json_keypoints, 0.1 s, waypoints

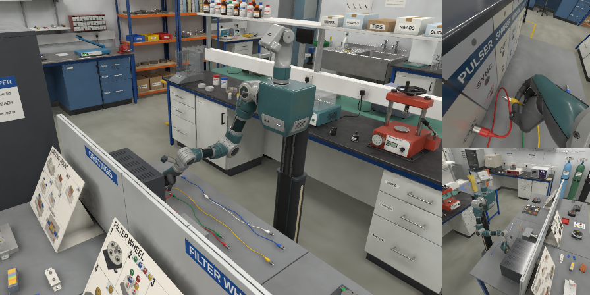R 496 -300 40, 38 15 -91, -7 -98 -19, 0, tips 18 35 106, 19 56 108, 7 45 62, -10 43 55, -22 43 51. Base. Camera 1210 961 946, -59 -69 -42, -77 64 1
{"arm": {"points": [450.5, -317.2, 150.1, 496.7, -289.9, 42.3, 495.3, -309.6, 38.6], "thumb": [17.7, 35.4, 106.1], "index": [18.6, 55.7, 107.9], "middle": [6.6, 45.4, 62.1], "ring": [-10.2, 43.1, 55.3], "little": [-22.4, 42.5, 50.6]}, "base": [0.0, 0.0, 0.000]}

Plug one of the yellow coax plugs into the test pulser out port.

{"arm": {"points": [453.9, -316.0, 150.7, 500.2, -289.2, 42.7, 498.5, -310.1, 38.9], "thumb": [19.6, 46.8, 100.7], "index": [21.2, 44.3, 101.6], "middle": [6.6, 46.2, 62.0], "ring": [-10.6, 42.5, 55.0], "little": [-22.1, 42.4, 50.8]}, "base": [0.1, 0.0, 0.000]}
